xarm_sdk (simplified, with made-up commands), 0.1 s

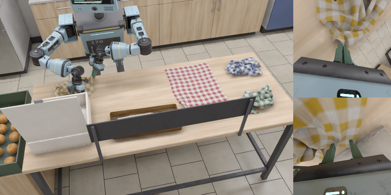R 572 -255 17, 36 -27 -89, 62 78 1, 42. L 383 -112 56, 9 -41 -91, -78 -60 20, 2. Base. Camera 1986 21 1386, -69 11 -71, 19 98 -3
right.set_servo_cartesian([572.1, -255.4, 16.8, 179.4, 26.9, 141.4])
right.set_gripper_position(324)
left.set_servo_cartesian([382.6, -112.1, 55.9, 167.6, -21.9, -47.6])
left.set_gripper_position(19)
base.move(0.0, 0.0, 0.0)

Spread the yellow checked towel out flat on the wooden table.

right.set_servo_cartesian([572.1, -255.6, 13.9, 179.4, 26.7, 141.5])
left.set_servo_cartesian([383.2, -112.3, 55.8, 167.6, -21.9, -47.6])
left.set_gripper_position(0)
